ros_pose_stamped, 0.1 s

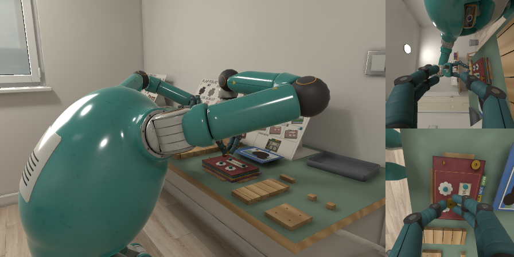R 355 -135 83, 0 1 -100, 100 9 1, 8, tips 0 -13 145, 12 12 147, -12 11 147. L 413 131 175, -55 -83 3, 6 -8 -100, 39, tips 0 29 146, 12 -28 146, -12 -28 147. Base. Camera -255 -822 378, 55 80 -24, 83 -56 0
right_pose: {position: {x: 0.3555, y: -0.1354, z: 0.0830}, orientation: {x: -0.676, y: -0.737, z: -0.004, w: 0.000}}
right_gripper: {position: 0.0077}
right_thumb: {thumb_x: 0.0000, thumb_y: -0.0132, thumb_z: 0.1451}
right_index: {index_x: 0.0115, index_y: 0.0118, index_z: 0.1467}
right_middle: {middle_x: -0.0115, middle_y: 0.0114, middle_z: 0.1466}
left_pose: {position: {x: 0.4131, y: 0.1312, z: 0.1747}, orientation: {x: -0.231, y: -0.657, z: 0.696, w: 0.176}}
left_gripper: {position: 0.0391}
left_thumb: {thumb_x: 0.0000, thumb_y: 0.0287, thumb_z: 0.1455}
left_index: {index_x: 0.0115, index_y: -0.0275, index_z: 0.1463}
left_middle: {middle_x: -0.0115, middle_y: -0.0276, middle_z: 0.1468}
base: {forward: 0.0000, left: 0.0000, turn_left: 0.000}

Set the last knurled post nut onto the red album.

right_pose: {position: {x: 0.3451, y: -0.0828, z: 0.0783}, orientation: {x: -0.506, y: -0.863, z: -0.007, w: 0.004}}
right_gripper: {position: 0.0000}
right_thumb: {thumb_x: 0.0000, thumb_y: -0.0056, thumb_z: 0.1421}
right_index: {index_x: 0.0115, index_y: 0.0051, index_z: 0.1444}
right_middle: {middle_x: -0.0115, middle_y: 0.0058, middle_z: 0.1444}
left_pose: {position: {x: 0.4131, y: 0.1313, z: 0.1744}, orientation: {x: -0.229, y: -0.656, z: 0.697, w: 0.177}}
left_gripper: {position: 0.0389}
left_thumb: {thumb_x: 0.0000, thumb_y: 0.0291, thumb_z: 0.1455}
left_index: {index_x: 0.0115, index_y: -0.0276, index_z: 0.1462}
left_middle: {middle_x: -0.0115, middle_y: -0.0277, middle_z: 0.1468}
base: {forward: -0.0001, left: 0.0000, turn_left: 0.000}
